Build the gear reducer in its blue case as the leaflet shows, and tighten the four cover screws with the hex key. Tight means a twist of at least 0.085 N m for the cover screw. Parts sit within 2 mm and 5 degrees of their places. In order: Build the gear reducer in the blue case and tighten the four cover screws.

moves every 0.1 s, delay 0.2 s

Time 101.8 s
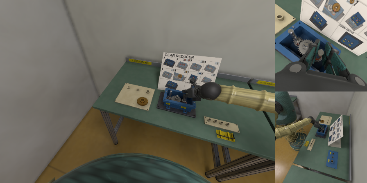C546 R582638380494576564600500509019e676563269

hold
hold
hold
R499500500500500500531
hold
hold
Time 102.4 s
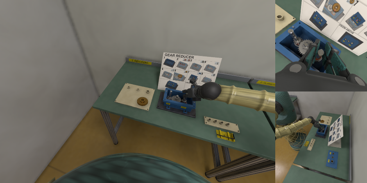C546 R582638380494576564600500509019e676563269

hold
R500497500
R499486500
R498474500
R491465500498501500500
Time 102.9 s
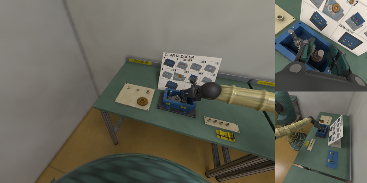C546 R582637380494576564600500509050e676563268

R482464501496502500500
R466480503491504502500
R453499504486506503500e473485552
R447510505485506503500
R447512504485507502500
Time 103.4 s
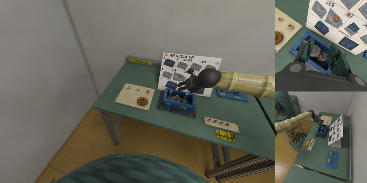C546 R571623380495582557600503504050e672553275

R448512503486507502500
R448512503486507502500
R448512503486507502500e457501549
R448512503486507501500
R449512503486507501500
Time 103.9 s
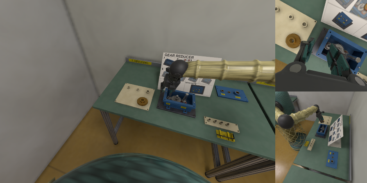C546 R543630382498594533599506490050e651548305

R448512503486507501500
R449515503486508500500
R453518503486508500500e454516534
R465525502490505500500e465520525
R479529501495502500500e478521516
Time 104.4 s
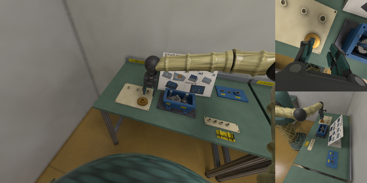C546 R516638383500600507597502474050e626550328

R491527500
R498520500
R500511499
hold
hold
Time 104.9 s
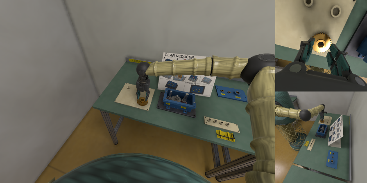C546 R508651384500600499596499471050e614560337

R499506501500501500506
R499513502500501501500
R499517501
R500516500501500500500
R500510499
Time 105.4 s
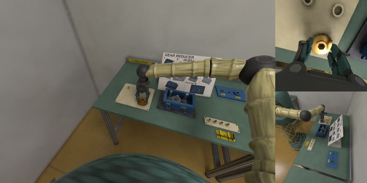C546 R508654384499600500595500470056e614562337

R500503500
hold
hold
R500500500500500500464
hold
hold
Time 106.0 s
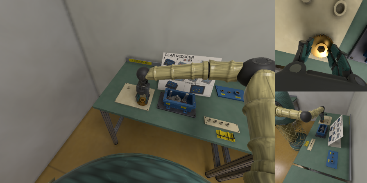C546 R508658384500600501595500470056e614564338

hold
hold
hold
R500486500
R500471500
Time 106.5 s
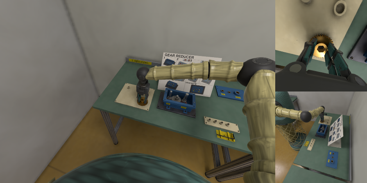C546 R508658384500600500595500470036e614564338

R499455500
R501448498e506476493
R511450498500501500500
R524458498500503500500
R538472497500505500500
